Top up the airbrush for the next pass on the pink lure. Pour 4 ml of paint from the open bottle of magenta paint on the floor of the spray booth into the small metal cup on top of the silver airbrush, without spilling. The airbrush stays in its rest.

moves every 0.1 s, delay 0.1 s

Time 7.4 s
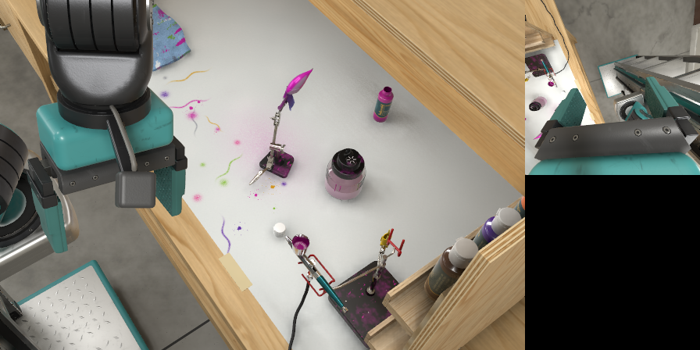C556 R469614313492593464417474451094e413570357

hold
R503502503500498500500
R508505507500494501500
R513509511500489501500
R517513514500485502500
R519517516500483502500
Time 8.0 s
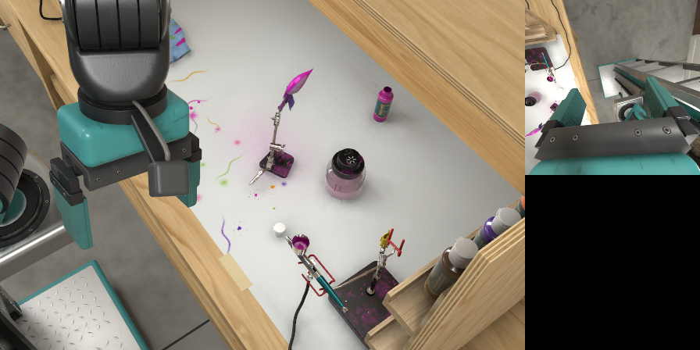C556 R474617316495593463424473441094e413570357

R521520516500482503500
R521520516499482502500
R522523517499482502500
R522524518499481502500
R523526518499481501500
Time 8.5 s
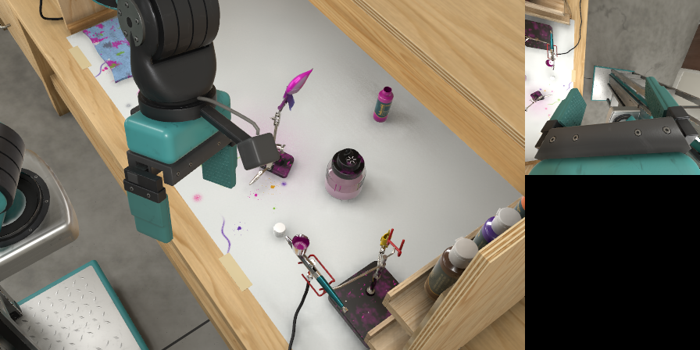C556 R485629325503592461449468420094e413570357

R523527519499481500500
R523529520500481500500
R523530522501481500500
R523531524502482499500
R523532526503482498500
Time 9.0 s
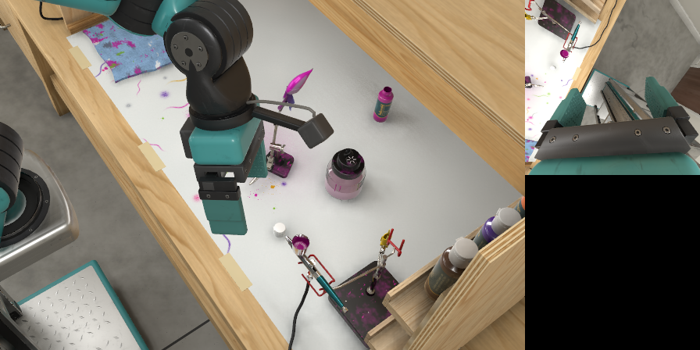C556 R498645337516592464481467407094e419571358

R524534529504481498500
R524534531505482497500
R524535533506483496500
R524535536506483496500
R524535539507483496500
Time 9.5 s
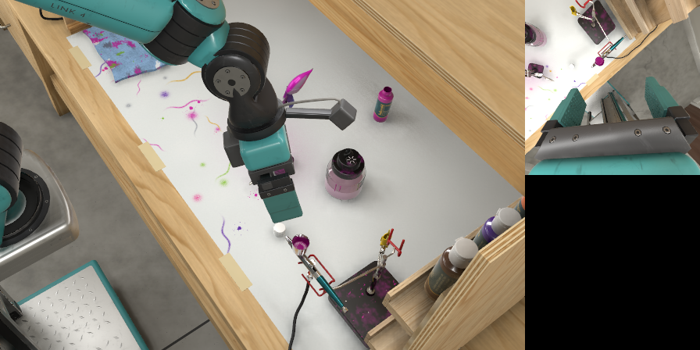C556 R511664354530593480512475404094e431573360

R523532539508485496500
R524532541509486495500
R524530543509487494500
R524529542508488495500
R524528543508489495500
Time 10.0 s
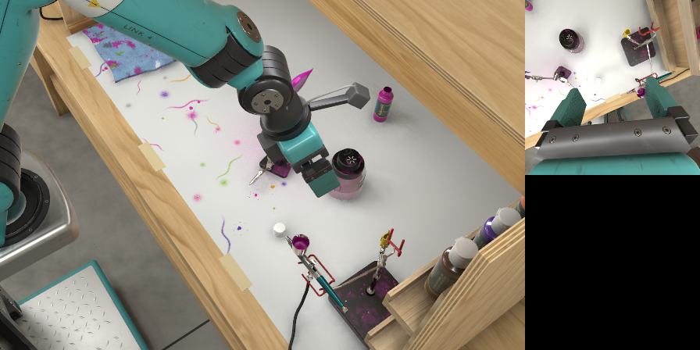C556 R524681376540592503536487408094e448579364

R525527544509490494500
R525525543508490494500
R525525544508491495500
R525525544507492495500
R525524544507492494491
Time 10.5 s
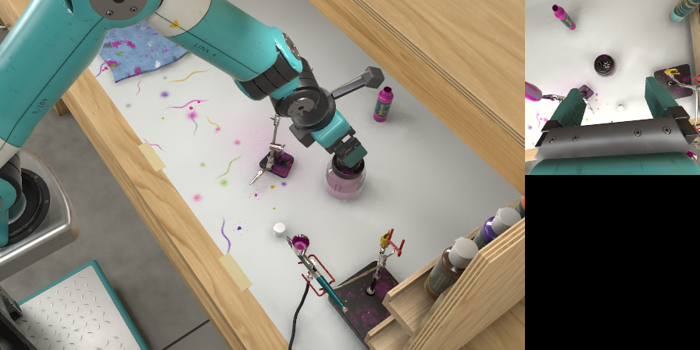C556 R537696400545586524552497414094e465592372

R525524545507492494500
R525523545507492494486
R525523546506492494500
R524522545506492494491
R523522546506492494500
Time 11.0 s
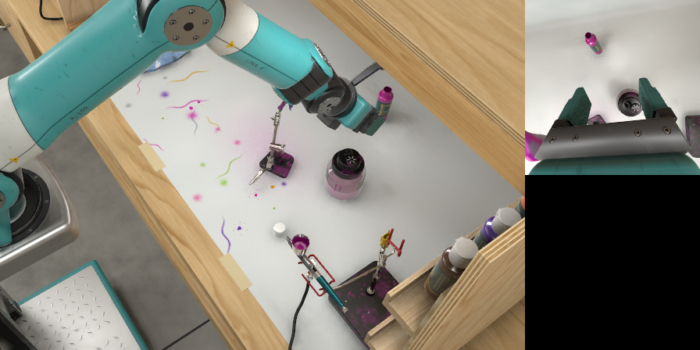C556 R550709426549577541564501423068e478610382

R523521546506493494491
R521519544505493494500
R519517540505493494500
R516514533504494494500
R513510523503496495500
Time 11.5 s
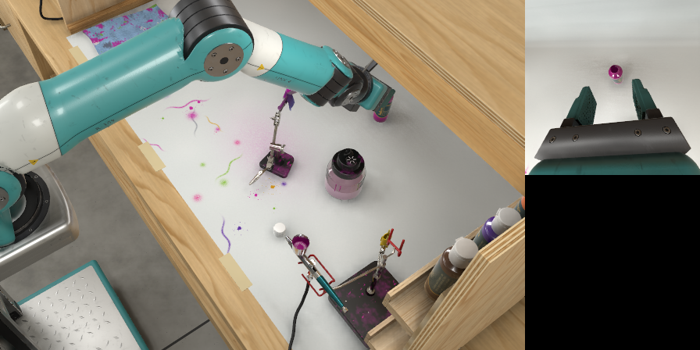C556 R561720449549567555574501433059e486633392

R508504512502498497500
hold
hold
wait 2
R500500500
R500500500500500500497
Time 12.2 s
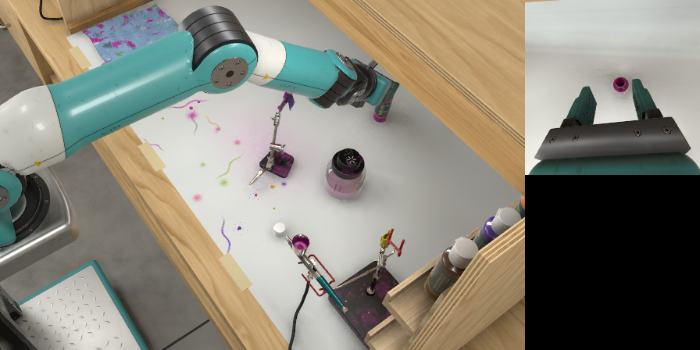C556 R564722454550564558576500435059e487641394

R502506501
R506515502500500500497
R509525503
R511533504500501500497
R511535505
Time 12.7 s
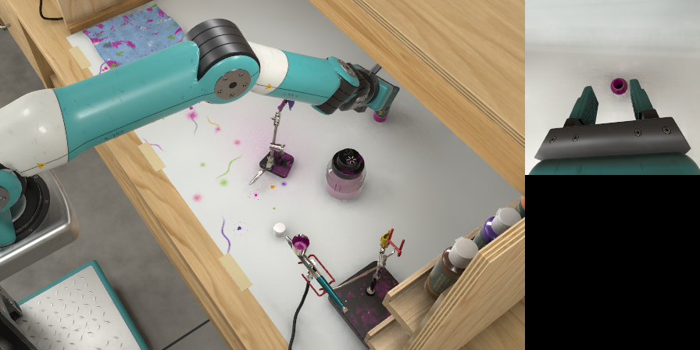C556 R566728455550565558576500435052e488649394

R509531505500501499497
R506526504
R503519503500500500497
R502510502
hold
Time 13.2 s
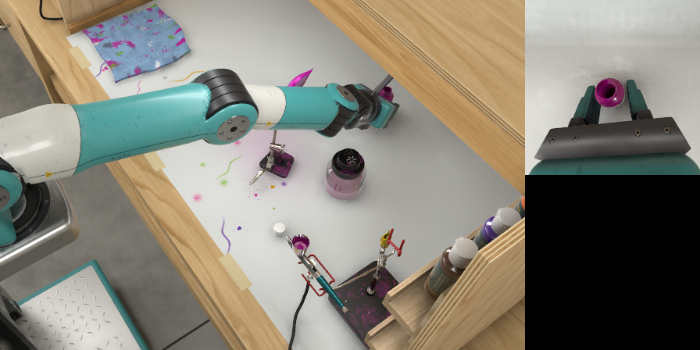C556 R571744457551564557575500434043e487673394

R500500500
R500500500500500500497
hold
R500500500500500500497
hold
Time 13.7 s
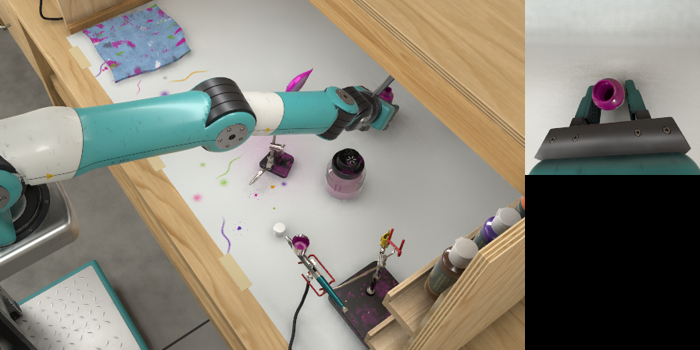C556 R571745457550565557575500434040e487676394

R500500500500500500497
hold
R500500500500500500497
hold
R499500500500500500497
